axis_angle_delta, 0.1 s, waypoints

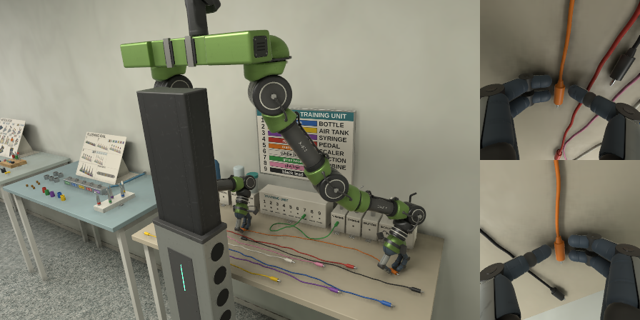R 372 -543 5, 0 0 -100, 90 -44 0, 22, tips 0 -20 129, 12 19 131, -12 19 131. L 307 123 1, 1 0 -100, -97 -23 -1, 21, tips 0 19 129, 12 -19 131, -12 -19 130. Base. Camera -768 -805 866, 72 61 -33, 62 -78 -8

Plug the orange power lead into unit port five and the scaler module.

right position: -0.1 0.0 -0.5; rotation: 0.73 -0.66 0.19 0.1; thumb: 0.0 0.0 0.0; index: 0.0 0.0 0.0; middle: 0.0 0.0 0.0
left position: 0.1 -0.1 -0.3; gripper: 2.2; thumb: 0.0 0.0 0.0; index: 0.0 0.0 0.0; middle: 0.0 0.0 0.0
base: 0.0 0.0 0.0
